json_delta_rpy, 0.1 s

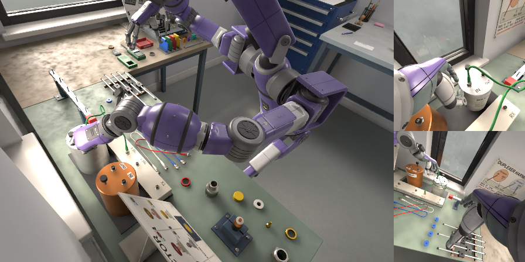R 472 -292 315, -2 14 -99, 99 14 0, 96, tips 15 -12 123, 21 106 124, 4 106 125, -13 107 122. L 745 -8 168, -1 -42 -91, -100 4 0, 13, tips 17 -27 107, 17 -67 108, 7 -44 74, -10 -40 66. Base. Camera 713 503 720, -38 -57 -73, -88 45 11

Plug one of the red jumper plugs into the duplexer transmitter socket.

{"left": {"position": {"x": -16.6, "y": 4.2, "z": -6.6}, "rotation": {"roll": 2.0, "pitch": 0.2, "yaw": 3.4}}}
